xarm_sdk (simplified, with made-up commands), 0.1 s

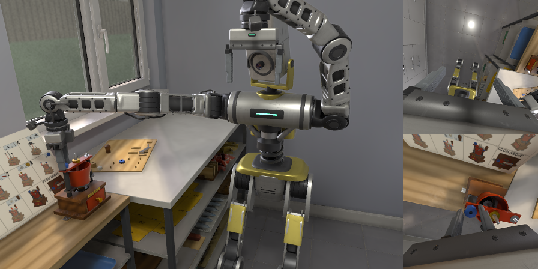R 466 -600 194, 0 0 -100, -88 -47 0, 35. L 403 13 485, 0 0 -100, 0 -100 0, 110. Base. Camera 1202 189 624, -88 -35 -33, -36 93 -3
right.set_servo_cartesian([465.8, -599.7, 194.0, 179.9, 0.1, -61.9])
right.set_gripper_position(268)
left.set_servo_cartesian([403.5, 13.4, 485.3, 179.9, 0.0, 0.0])
left.set_gripper_position(850)
base.move(0.0, 0.0, 0.0)

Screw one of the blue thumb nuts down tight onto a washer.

right.set_servo_cartesian([465.6, -599.8, 194.1, 179.9, 0.1, -62.2])
base.move(-0.2, 0.0, 0.0)
